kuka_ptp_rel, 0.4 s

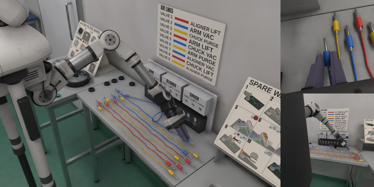R joints 5 117 144 93 142 -16 -73, 700 -433 41, 0 -70 -71, -100 0 -1, 13. Torso joints 686. Camera -101 -963 917, 57 60 -55, 72 -69 -1

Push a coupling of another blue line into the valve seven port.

PTP_REL {A1 -7.21, A2 0.43, A3 -9.14, A4 8.47, A5 -6.86, A6 18.14, A7 -1.13}
GRIP(0.0)
